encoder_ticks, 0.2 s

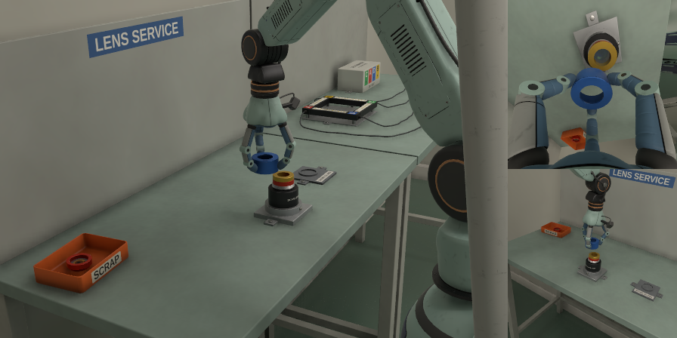R joints 24 22 98 5 52 -159, 449 -197 132, 1 0 -100, -68 73 -1, 51, tips 0 -35 145, 30 16 146, -29 15 146. Torso joints 261. Base. Camera -167 901 590, 47 -81 -35, -87 -50 -2
2316,2293,3160,2103,2643,235,51,0,-35,145,30,16,146,-29,15,146,261,0,0,2048

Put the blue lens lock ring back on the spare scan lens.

2359,2287,3182,2105,2634,230,36,0,-6,132,-11,-6,119,12,-7,119,261,0,0,2048
